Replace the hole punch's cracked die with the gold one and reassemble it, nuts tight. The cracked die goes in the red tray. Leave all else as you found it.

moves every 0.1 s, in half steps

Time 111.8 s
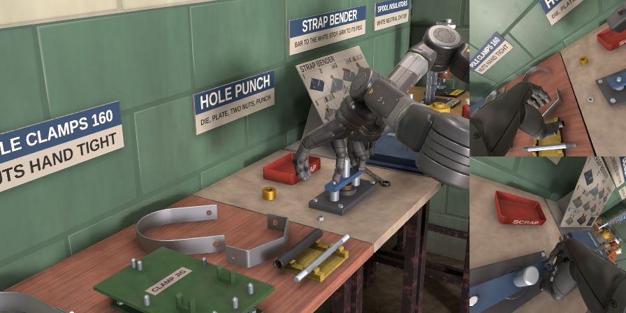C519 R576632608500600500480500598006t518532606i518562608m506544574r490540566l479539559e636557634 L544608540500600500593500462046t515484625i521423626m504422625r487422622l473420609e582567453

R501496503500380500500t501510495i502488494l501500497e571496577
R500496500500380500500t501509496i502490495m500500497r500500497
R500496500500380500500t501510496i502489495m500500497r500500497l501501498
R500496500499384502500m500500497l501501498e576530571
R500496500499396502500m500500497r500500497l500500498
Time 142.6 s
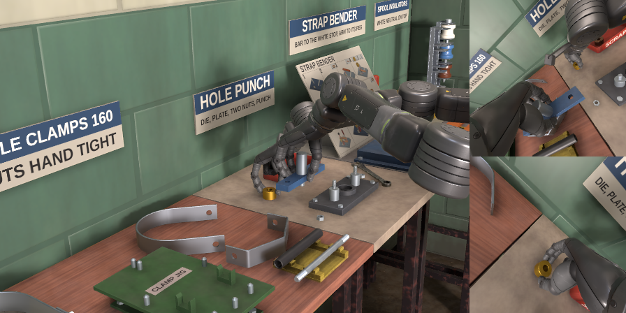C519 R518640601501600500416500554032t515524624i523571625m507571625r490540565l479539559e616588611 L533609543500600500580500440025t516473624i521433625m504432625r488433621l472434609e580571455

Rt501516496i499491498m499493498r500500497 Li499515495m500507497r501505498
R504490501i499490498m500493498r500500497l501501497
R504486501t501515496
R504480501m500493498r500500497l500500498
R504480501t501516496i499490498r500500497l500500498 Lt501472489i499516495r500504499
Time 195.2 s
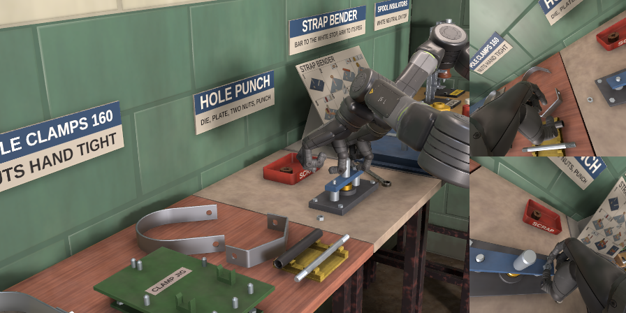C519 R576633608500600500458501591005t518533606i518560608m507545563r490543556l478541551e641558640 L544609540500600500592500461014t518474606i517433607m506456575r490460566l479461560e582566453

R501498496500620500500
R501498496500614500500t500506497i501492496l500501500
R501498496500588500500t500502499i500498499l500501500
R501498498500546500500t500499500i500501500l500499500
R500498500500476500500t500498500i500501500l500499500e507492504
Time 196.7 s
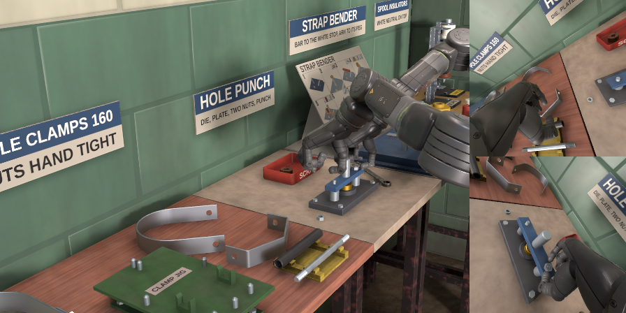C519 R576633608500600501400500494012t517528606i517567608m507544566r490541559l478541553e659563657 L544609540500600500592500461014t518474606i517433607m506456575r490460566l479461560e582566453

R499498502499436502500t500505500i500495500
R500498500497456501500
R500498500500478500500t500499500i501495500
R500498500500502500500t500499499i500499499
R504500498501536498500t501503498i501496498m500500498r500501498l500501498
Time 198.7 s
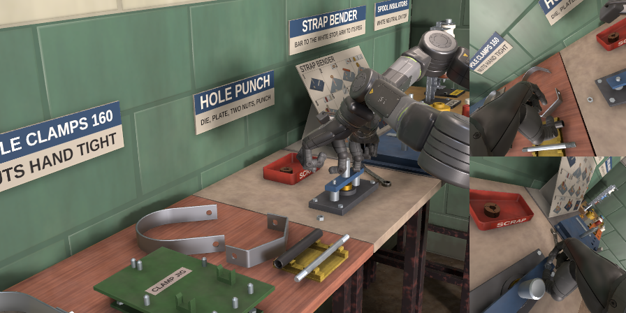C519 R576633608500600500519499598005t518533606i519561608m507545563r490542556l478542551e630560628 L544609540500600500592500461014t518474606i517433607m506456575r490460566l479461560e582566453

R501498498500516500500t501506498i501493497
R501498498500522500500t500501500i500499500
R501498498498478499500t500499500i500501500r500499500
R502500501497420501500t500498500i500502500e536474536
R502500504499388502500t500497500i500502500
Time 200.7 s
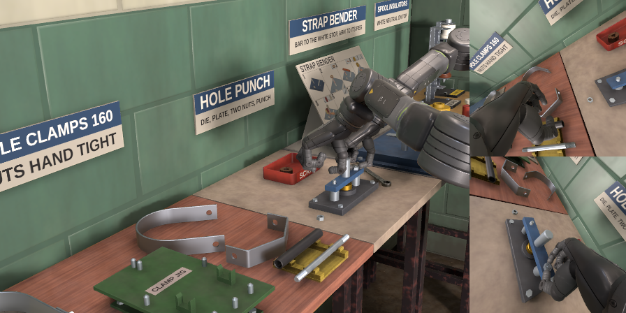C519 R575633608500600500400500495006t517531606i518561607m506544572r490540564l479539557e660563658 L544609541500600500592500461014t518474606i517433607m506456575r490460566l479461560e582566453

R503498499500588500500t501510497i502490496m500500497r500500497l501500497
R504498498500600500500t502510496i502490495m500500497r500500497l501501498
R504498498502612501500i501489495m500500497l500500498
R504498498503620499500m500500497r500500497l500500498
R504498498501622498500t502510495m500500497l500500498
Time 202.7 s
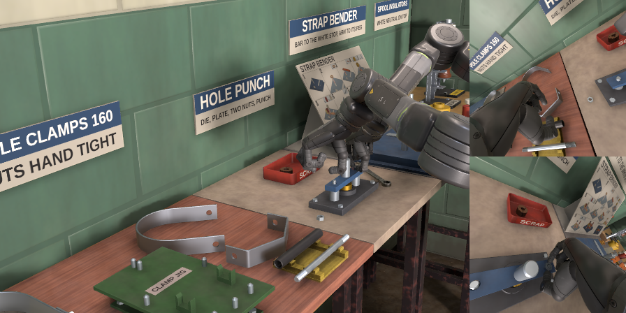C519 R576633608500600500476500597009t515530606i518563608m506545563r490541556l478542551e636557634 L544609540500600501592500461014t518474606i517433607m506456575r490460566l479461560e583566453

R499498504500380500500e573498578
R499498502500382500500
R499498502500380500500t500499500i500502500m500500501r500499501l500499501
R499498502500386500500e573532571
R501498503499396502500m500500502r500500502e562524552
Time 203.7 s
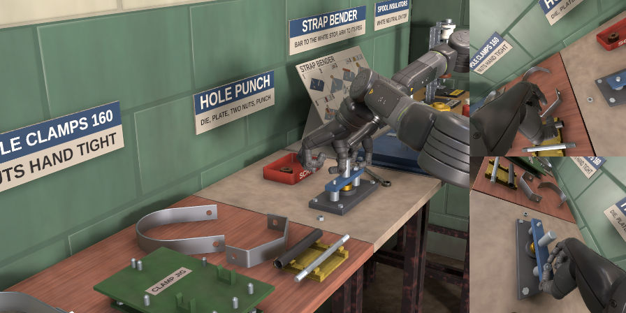C519 R575633608500600500405500468007t517531606i518562608m506543573r490540566l479539559e661565659 L544609540500600500592500461014t518474606i517433607m506456575r490460566l479461560e582566453

R502498501500512500500t500498499i500499499
R503500499500544500500t500502499i500497498m500500498r500500498l500501498e492496495
R504498498500566500500t501506497i501495496m500500497r500500497l501500497e480512494
R504498498500580500500t501508497i502493496m500500497l501500497e466532494
R504498501500598500500t501507497i502491496m500500497r500500497l501500497
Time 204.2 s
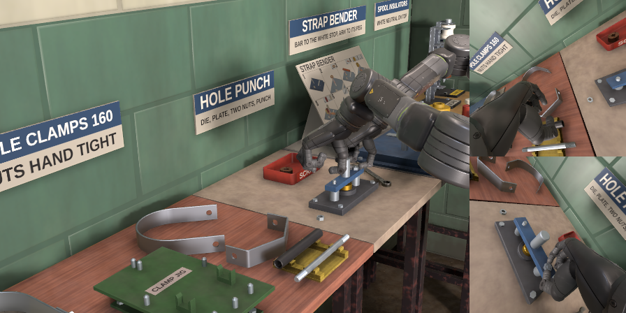C519 R576633608500600500400500507006t517532605i519561607m506543571r490540563l479539557e658567658 L544609540500600500592500461014t518474606i517433607m506456575r490460566l479461560e582566453

R504498501500612500500t501508497m500500497r500500497
R504498498503620499500t502508497m500500497l500500498
R503500495503622499500m500500497r500500497l500500498e410476415
R503500495503622499500e417476411
R505500496501622498500m500500497r500501497l500501498
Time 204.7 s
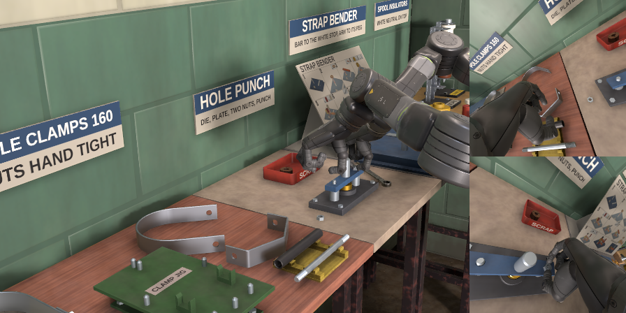C519 R576633608499600500452500588005t515533606i519561607m506544567r491540559l479539554e640563643 L544609540500600500592500461014t518474606i517433607m506456575r490460566l479461560e582566453

R505502496501622498500e431500415
R505502496501604498500e452498431
R504500498501562498500t505507496m500501498r499501498l500501499
hold
hold
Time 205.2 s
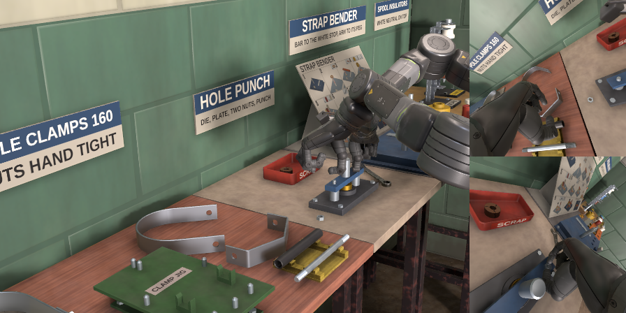C519 R576633608500600501519499598004t518533605i519560607m506544563r490542557l479541552e630562629 L544609540500600500592500461014t518474606i517433607m506456575r490460566l479461560e582566453

hold
R503498499500516500500t501506498i501492497r500501499l500501499
R503498499500522500500t500502499i500497499r500501500l500501500
R503498499500478500500t500499500i500501500r500499500l500500501
R502500501498420499500r500499500l500499501
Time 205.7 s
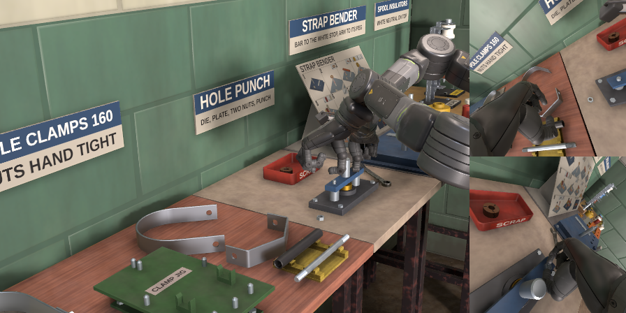C519 R576633608500600500513499599005t518533605i519562608m506545563r490542556l478541552e630563629 L543609540500600500592500461014t518474606i517433607m506456575r490460566l479461560e582566453

R502498504499388502500t500497501i500502500e551478557
R502498504499380502500t500497501i500502499
R501498503500380500500t500496500i500503500
R499498504500380500500
R498498503500380500500i499502500m500499504r500499502l501500502e580516576
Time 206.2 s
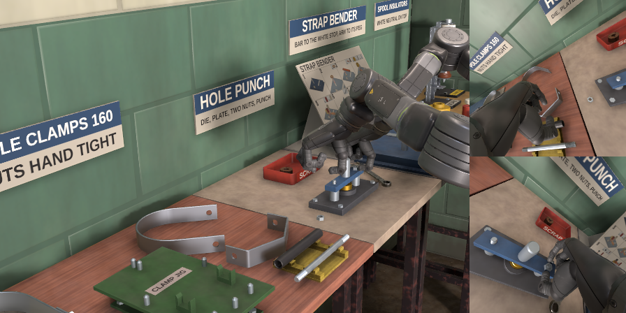C519 R576633608501600500421500561012t518528606i519565608m506545563r490541556l478541552e645561647 L544609540500600500592500461014t518474606i517433607m506456575r490460566l479461560e583566453

R501498503499384502500t499499500i499501500m500499507r500499506l501500503
R499498502499396502500m500499507l501499503
R499496502499408502500m500500505e550518537
R499498502500420500500t500503500i500497500m500500505r500500505l501499505
R500498500499434502500t500505500i500496500
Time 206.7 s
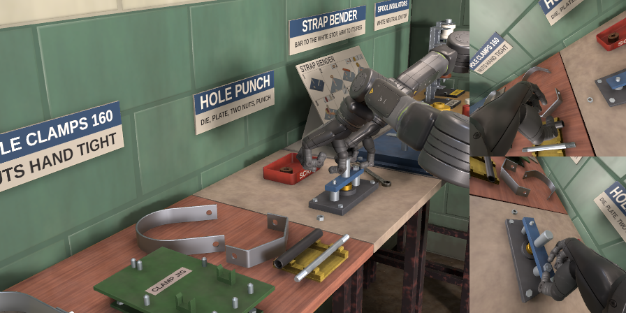C519 R575633608500600501401500483010t517529606i518565607m506543573r490540564l479539557e660565658 L544609540500600500592500461014t518474606i517433607m506456575r490460566l479461560e582566453

R500498500499452502500i500495500
R500498500500476500500i500495500l500500501
R502498501500500500500t500498500i499500500
R503500499500532500500t500501499i500499499m500500499r500500499l500500499e495496497
R503500499500560500500t500505497i501496497m500500497r500500497l500500497e484500492
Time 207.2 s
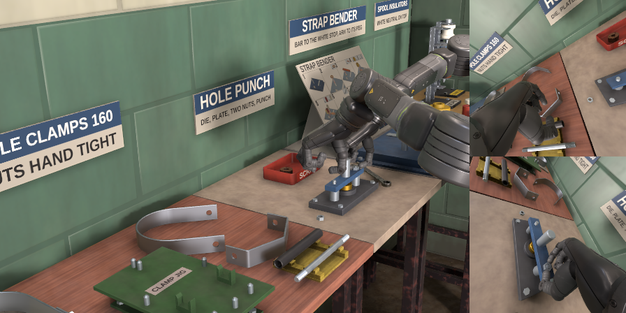C519 R575633608500600500402500482006t517531606i518561607m506543573r490540566l479539559e661568660 L544609540500600500592500461014t518474606i517433607m506456575r490460566l479461560e582566453

R503498499500578500500t501509496i502491496
R503498499500592500500t501508497m500500497r500500497
R504498498500606500500t502508497m500500497r500500497l501501498
R504498498502616501500i501491496m500500497l501501498
R503498495503618499500m500500497r500500497l501501498
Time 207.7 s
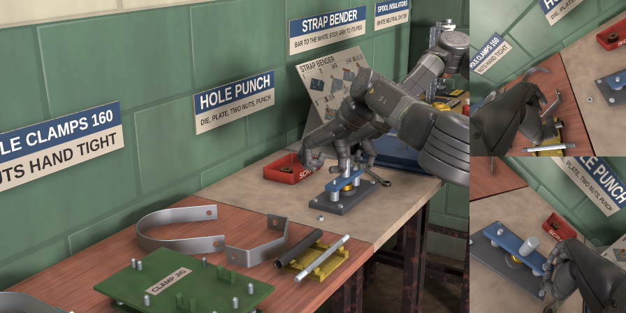C519 R576633609500600499422500563004t515533606i519559607m506543568r490540561l479540555e650564652 L544608541500600500592500461014t518474606i517433607m506456575r490460566l479461560e582566453

R502498494501622498500m500500497r500500497l500500498
R502498494501622498500
R503500495501620498500t504508496m500500497r500501497l500500498e427504417
R502500494501614498500e442492417
R499500494501580498500
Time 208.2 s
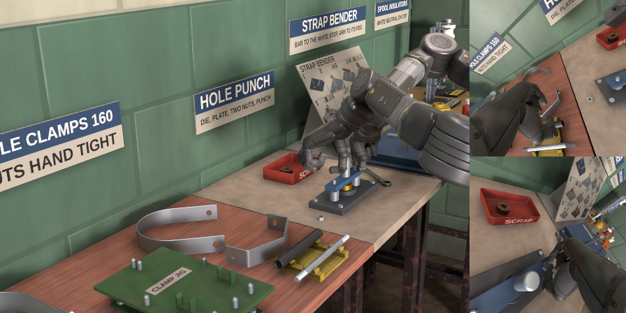C519 R577633608500600500511500599003t514534606i518560607m506543564r490541557l479540552e632562633 L544608540500600500592500461014t518474606i517433607m506456575r490460566l479461560e582566453

R497498498500536500500t507507497m500501498r500501499l500501499
hold
hold
Rt502505498i501493497m500501500r500501499 L503506509
R497498501t500502499i500497499m500500501r500501500 L505518522
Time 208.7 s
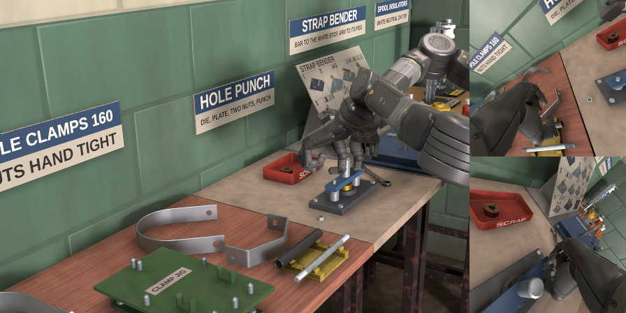C519 R577633608500600500519500598004t517534606i518561608m506544563r490542556l478541551e630562630 L544609541500600500592500462014t518474606i517433607m506456575r490460566l479461560e582566453

R497496501t499500500i500501500r500499500 L506532535
R500492500t500499500m500499500 L507540545
R503486499t500497500i500502500r500499500 L509552556
R504478501t500496500i500502500 L511560564
R504462501t500495501i500504500m500500502r500500502l500499501 L510566569
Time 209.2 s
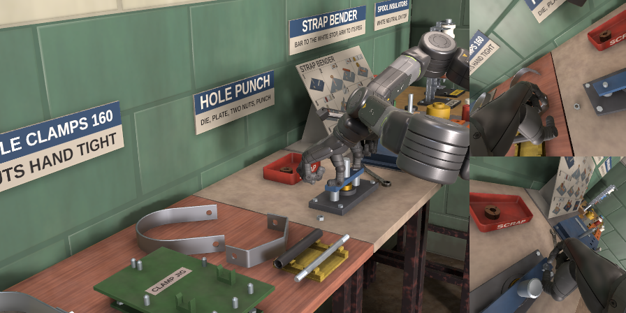C519 R576630608500600500519500598008t517530605i518563608m506544563r491541557l478541551e630561629 L545622554500600500592500461014t518474606i517433607m506456575r490460566l479461560e577569464

R505448503500498500500m500500506r500499504 L510566566e478518567
R507444514500492500500i499503500m500500507r500499507l501498505e523458498 L511562550
R512448529500484500500m500500506l500500504e536450507 L508556532
R519460544500474500500m500500505l500499503e546460528 L505546515
R522470555500468500500m500500504r500500502l500500502 L501536506
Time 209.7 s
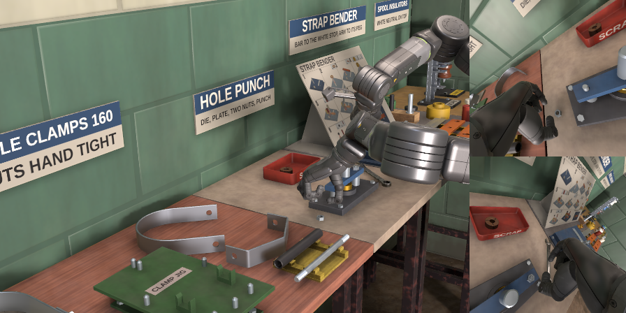C519 R579618614500600500506500600013t517528606i517567608m506544572r491540564l478540556e638551632 L546637564500600500592500462014t518474606i517433607m506456575r490460566l479461560e573574475

R525478561500464500500r500500502 L501518503
R527480565500462500500l500500502
R527478565500460500500
R525476564500462500500l501500502
R525476564502462501500
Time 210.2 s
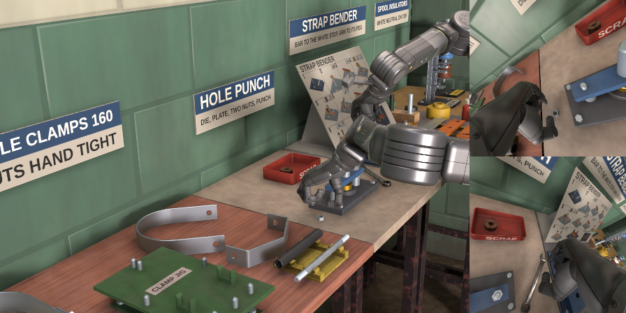C519 R584613629501600500476501597013t517527606i517567608m506544574r491540565l478539558e655550647 L546639564500600500592500461014t518474606i517433607m506456575r490460566l479461560e573576476

R525476564502462501500
R527478565500462500500
R525476564500462500500
R525476564500460500500
R526476562500460500500
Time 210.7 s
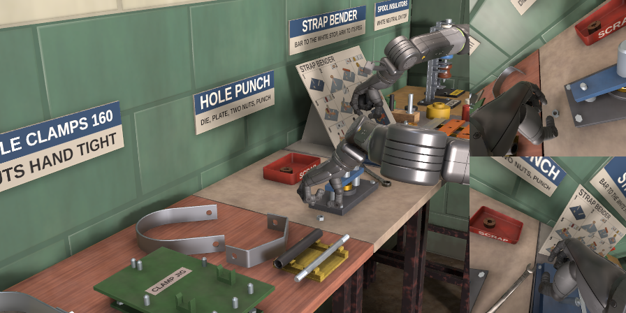C519 R591607647500600500442500581013t517527606i517567608m506544574r491540566l479539559e675556660 L546639564500600500592500461014t518474606i517433607m506456575r490460566l479461560e573576476

R525478564500462500500
R525478564502462501500
R525476561502462501500
R526476562500462500500
R524476559500464500500
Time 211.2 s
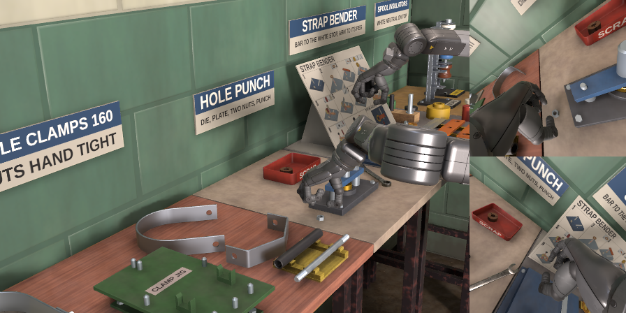C519 R596603662500600500420500561013t517527606i517567608m506544574r491540566l479539559e692566667 L546639564500600500592500461014t518474606i517433607m506456575r490460566l479461560e573576476

R522480555500466500500
R518482543502470501500
R516486534502476501500
R511488524501484498500 L502498497
R506492516501490498500
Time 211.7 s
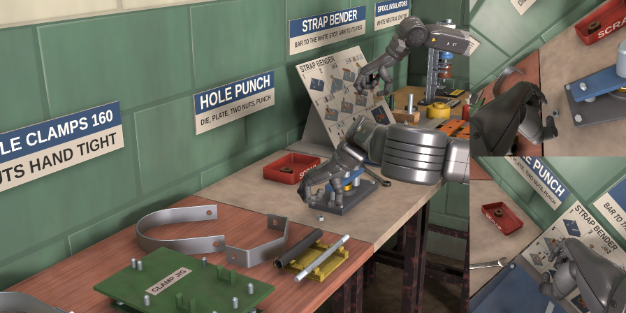C519 R600599673500600500408500540013t517527606i517567608m506544574r491540566l479539559e699571669 L547639564500600500592500461014t518474606i517433607m506456575r490460566l479461560e573576476

R504494505500494500500
R503496499
hold
hold
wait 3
R501496496 L499500497
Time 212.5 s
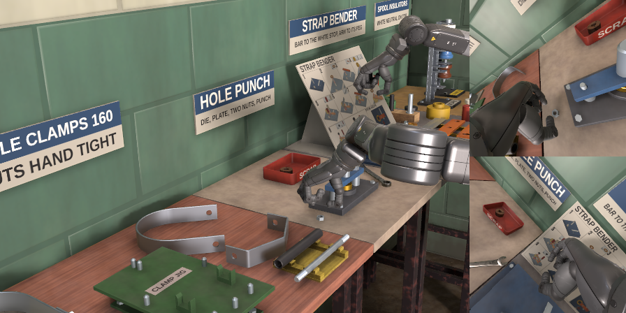C519 R601599674500600500408500538013t517527606i517567608m506544574r491540566l479539559e699572669 L547639564500600500592500461014t518474606i517433607m506456575r490460566l479461560e573576476

hold
L501498496
hold
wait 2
L499510497
L499522497
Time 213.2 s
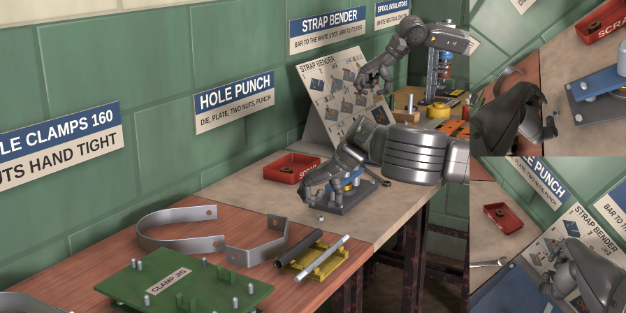C519 R601599674500600500408500538013t517527606i517567608m506544574r491540566l479539559e699571669 L546639564500600500592500461014t518474606i517433607m506456575r490460566l479461560e573576475

L499530497
L501526498
L501522498
L501518498
L501514498
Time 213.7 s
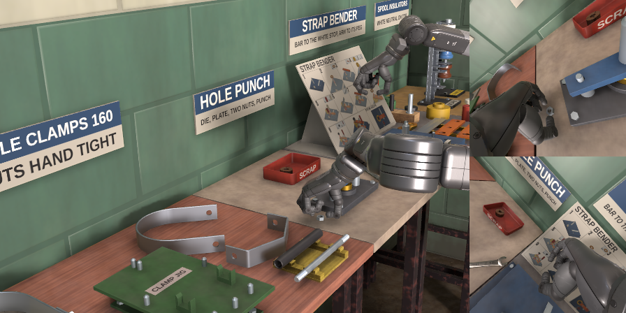C519 R600599674500600500408500538013t517527606i517567608m506544574r491540566l479539559e699571669 L546646564500600500592500461014t518474606i517433607m506456575r490460566l479461560e572580476

L501514498
L499508497
hold
R499498497 Lt500497500i500502501
Lt500495500i500504501
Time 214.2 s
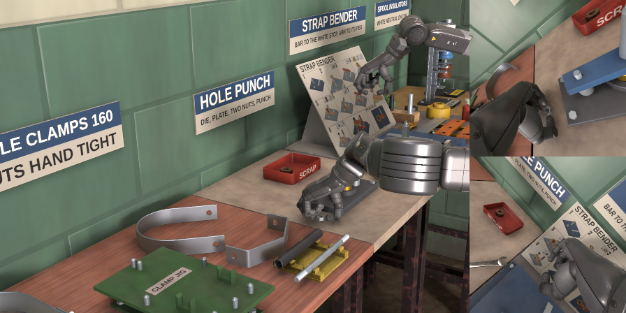C519 R601599674500600500408500538013t517527606i517567608m506544574r491540566l479539559e699571669 L546648564500600500592500461014t518474606i517433607m506456575r490460566l479461560e572581476

hold
Li501504500
Lt500498500i501504500
R502496497 Li501504500
Lt500498501i500504501
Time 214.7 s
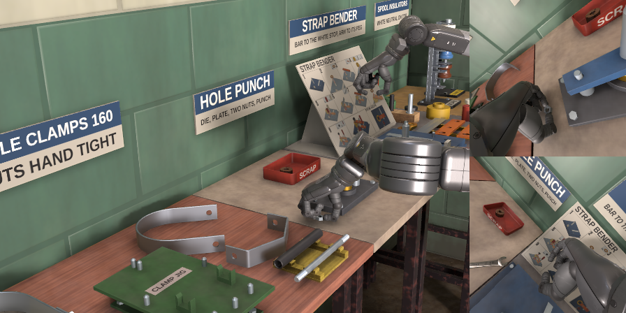C519 R600599674500600500408500538013t517527606i517567608m506544574r491540566l479539559e699571669 L546648564500600501592500461006t518469606i519439607m506457575r490460566l479461560e572581476

Li499499501
Lt500499499i500501499m500500499l500500499
Lt501496497i501504497m500500497r500500498l500500497
Lt501494497i501507497r500500497l501500497
L502492497m500500497r500500497
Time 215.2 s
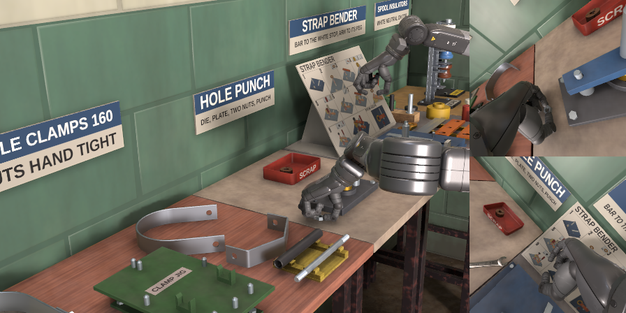C519 R600599674500600500408500538013t517527606i517567608m506544574r491540566l479539559e699571669 L546648564500600500592500461004t518467605i519440606m506456572r490460564l479461558e572581476

L502484497t500494498i501507498m500500497r500500497l501499498
L501478498t500493497m500500497r500500497l501500498
L501478498i501508497m500500497l500500498
Lt500492497m500500497r500500497l500500498
hold
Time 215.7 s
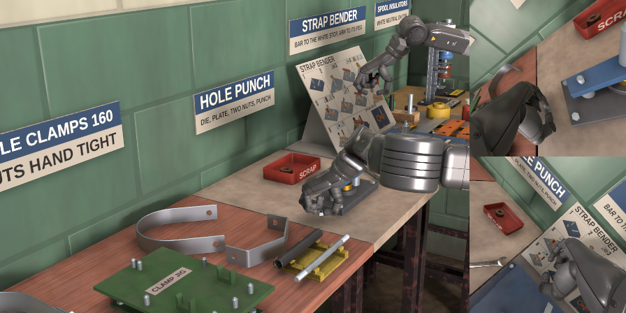C519 R600599674500600500408500538013t517527606i517567608m506544574r491540566l479539559e699571669 L546644564500600500592500461004t518467606i518440608m506456568r490460560l479460555e572579476

Lm500500497r500499497l500499498
hold
Lm500500497l500499498
L501490498500498500500e501488506
Re498496499 L501480498500496500500m500499498r499499499
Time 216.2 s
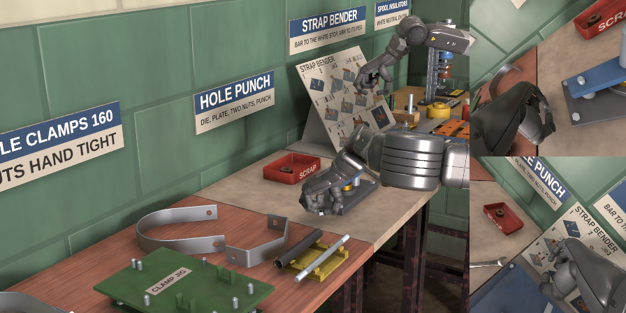C519 R600599674500600500408500538013t517527606i517567608m506544574r491540566l479539559e699572669 L546643564500600500593500462004t517467606i518440608m506456563r490459557l478459552e572579476

L501466498500492500500
L502450497500490500500
L501436498500486500500r500498499l500499499
L502426501500480500500
L507436507500474500500
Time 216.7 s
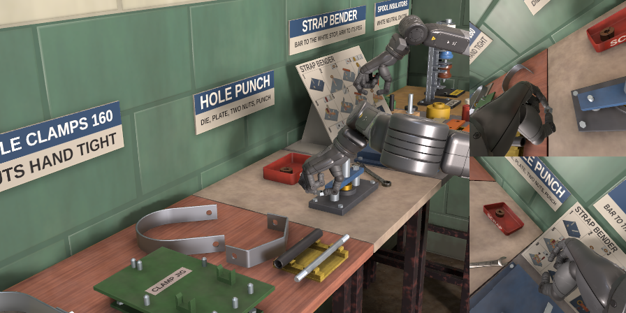C519 R600599674500600500408500538013t517527606i517567608m506544574r491540566l479539559e699571669 L546630564500600500597500474004t517467606i518440608m506455563r490457556l478458551e573572478

L513456516500468500500
L518480524499464502500e504476564
L518492528499462502500e505482570
L519496529500460500500e506488571
L520498528500460500500
